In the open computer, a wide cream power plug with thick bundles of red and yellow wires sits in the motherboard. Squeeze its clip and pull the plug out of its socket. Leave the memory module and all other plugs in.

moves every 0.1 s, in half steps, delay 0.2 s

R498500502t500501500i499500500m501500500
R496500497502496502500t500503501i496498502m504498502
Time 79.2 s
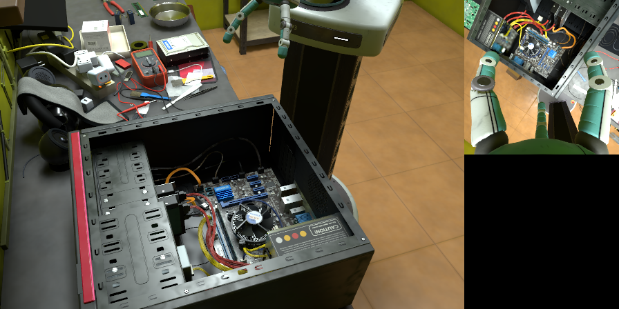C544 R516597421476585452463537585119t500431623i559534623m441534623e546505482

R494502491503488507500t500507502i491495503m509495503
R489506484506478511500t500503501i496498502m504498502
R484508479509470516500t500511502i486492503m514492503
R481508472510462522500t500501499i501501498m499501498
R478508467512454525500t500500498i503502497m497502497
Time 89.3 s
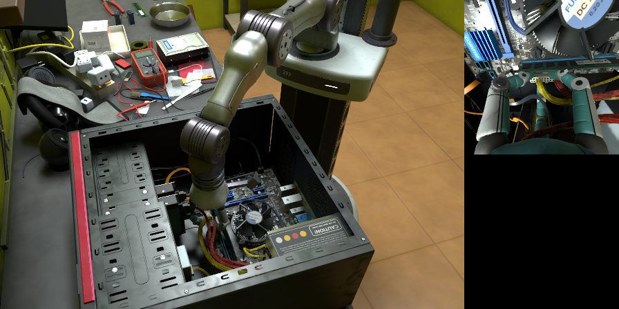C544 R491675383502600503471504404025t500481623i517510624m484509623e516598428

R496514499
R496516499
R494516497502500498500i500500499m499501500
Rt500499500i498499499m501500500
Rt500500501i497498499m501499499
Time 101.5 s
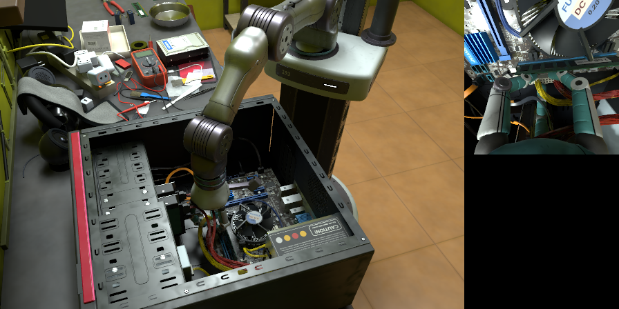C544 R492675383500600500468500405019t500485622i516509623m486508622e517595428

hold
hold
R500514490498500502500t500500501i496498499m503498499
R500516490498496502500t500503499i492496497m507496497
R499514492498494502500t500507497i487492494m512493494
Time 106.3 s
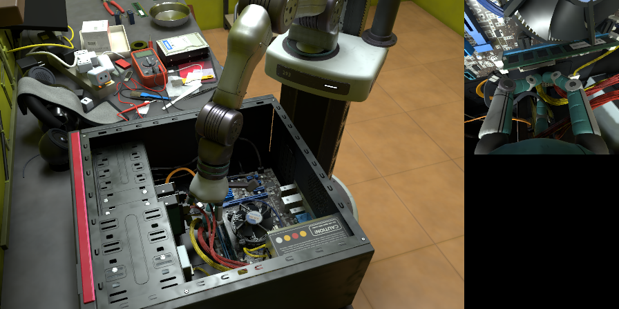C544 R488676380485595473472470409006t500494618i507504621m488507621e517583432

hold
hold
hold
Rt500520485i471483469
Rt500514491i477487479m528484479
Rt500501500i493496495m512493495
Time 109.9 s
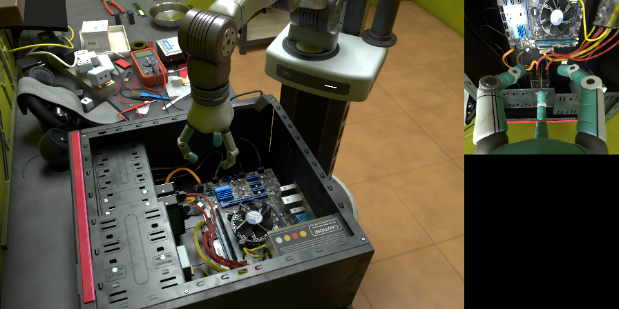C544 R493629385500600500475500403052t500468623i528516623m472516623e520573436

hold
hold
hold
hold
hold
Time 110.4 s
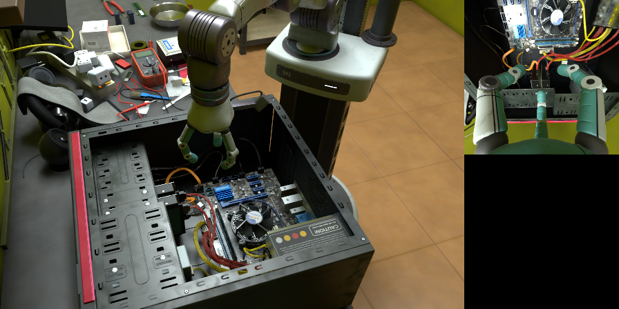C544 R493629385500600500475500403052t500468623i528516623m472516623e520573436

hold
hold
hold
hold
hold
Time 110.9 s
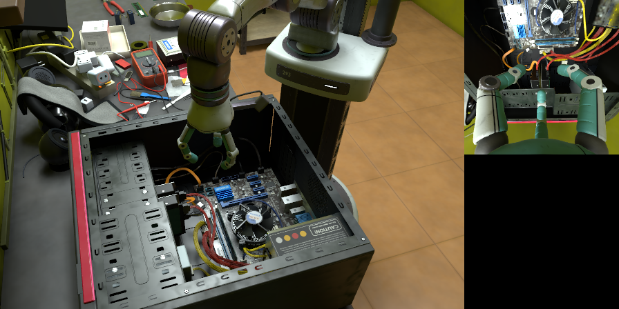C544 R493629385500600500475500403052t500468623i528516623m472516623e520573436

done
